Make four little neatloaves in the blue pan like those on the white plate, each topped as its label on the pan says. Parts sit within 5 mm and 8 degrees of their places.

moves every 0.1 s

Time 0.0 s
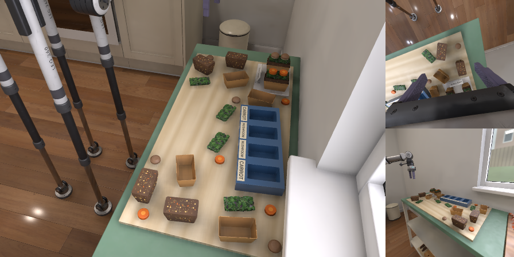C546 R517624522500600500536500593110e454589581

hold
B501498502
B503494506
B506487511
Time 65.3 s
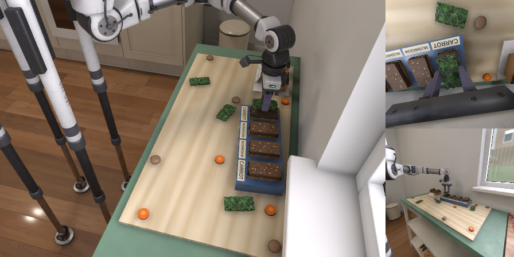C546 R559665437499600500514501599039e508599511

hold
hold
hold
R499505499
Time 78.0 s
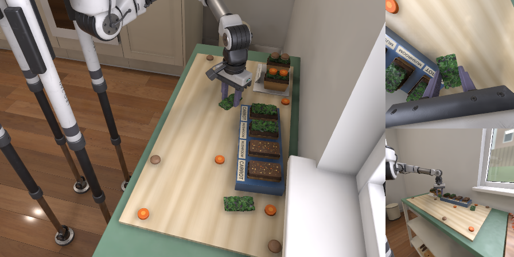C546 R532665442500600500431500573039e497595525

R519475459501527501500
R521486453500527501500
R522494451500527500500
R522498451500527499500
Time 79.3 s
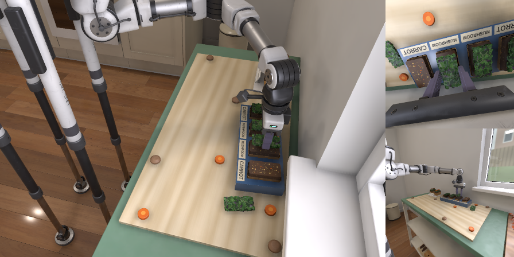C546 R553665397500600500515499599039e521598480

R500501500
R500505500
R500509500
R500510500
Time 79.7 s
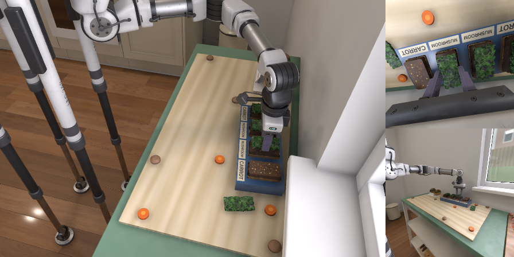C546 R553668397500600500515500599039e521599480

R500508500500500501511
R500505501
hold
R500501500
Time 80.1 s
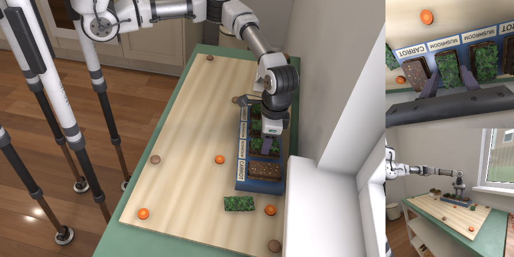C546 R553670397499600500515500599050e521601480

hold
R500500500
hold
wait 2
R499486499
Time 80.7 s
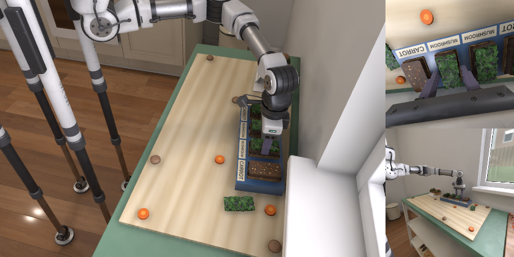C546 R553670397499600500515500599050e521601480

R497474496
R490477482500498500500
R482487466499496500500
R478494459500496500500
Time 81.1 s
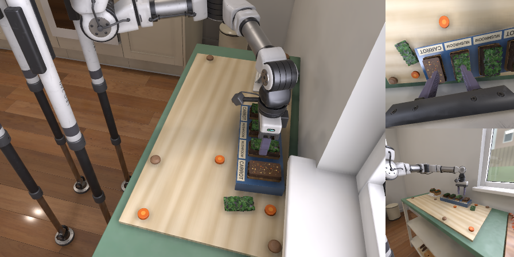C546 R548661387500600500511500599050e521596475

R478498459500496500500
R478501459500496499500
R478504458500496499500
R478510460499497500500
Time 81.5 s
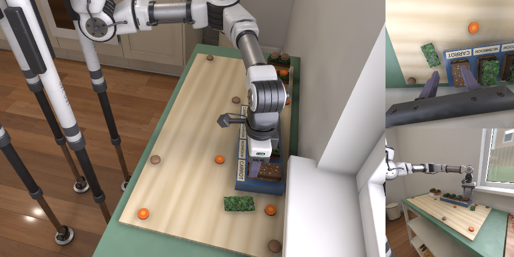C546 R538662369500600500505500600050e522596459

R480519463499497500500
R484529470500496500500
R489535478500496500500
R494534488499497500500
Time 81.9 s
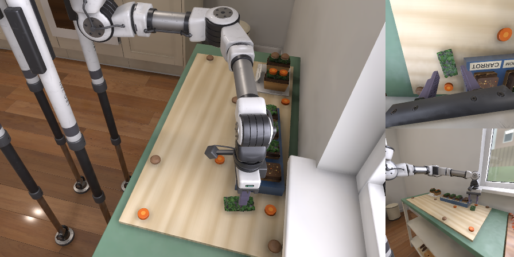C546 R532674357500600500500500600050e521602446

R498525495499498500500
R500513499
R500504500
hold
hold
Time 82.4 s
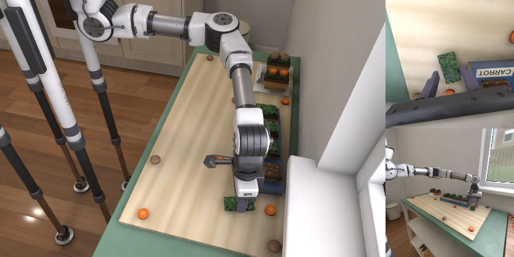C546 R532679357500600500498500600050e521606445

R500505501500499500500
R499510501500499500497
R500510501500499500500
R500507500
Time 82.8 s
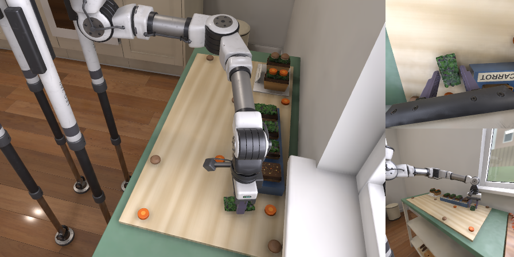C546 R532683357500600500497500600047e521607445

R500504500500500500497
R500503500
R500501500500500500497
hold
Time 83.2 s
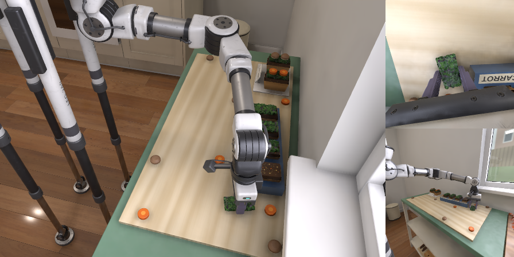C546 R532684357500600500497500600041e521608445

R500500500500500500497
hold
hold
hold
R500486501500501500500
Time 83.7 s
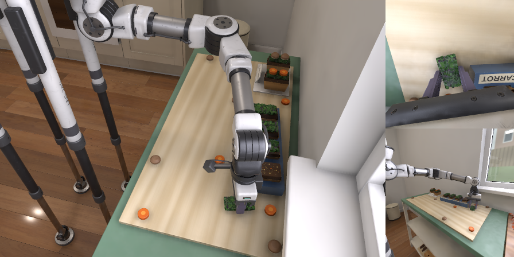C546 R532684357500600500497500600039e521608445

R501470502500503500500
R505458505500504500500
R509456510501505500500
R518463519501506500500e502486517
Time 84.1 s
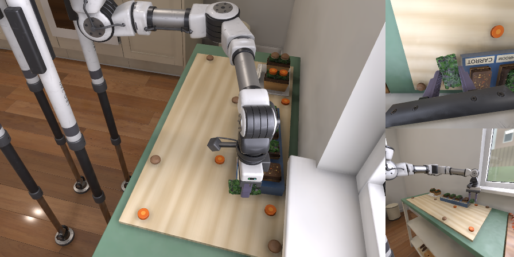C546 R535666360500600500504500600039e521600448

R525474527500506500500e503492523
R531489533500506500500e502495529
R532500534500506500500
R525509527500504500500
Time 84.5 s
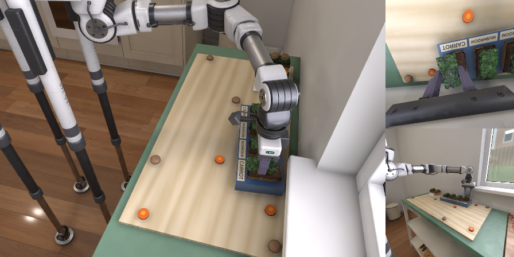C546 R547662374500600500513500599039e522598459

R516512517500503500500
R507509508
hold
R500500500501500500500
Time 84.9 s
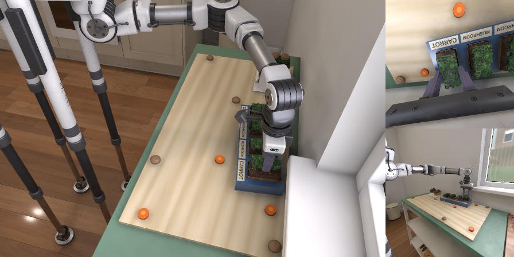C546 R550665377500600500515500599039e522599463

hold
R500500499
R500501499
R500505499499500500500
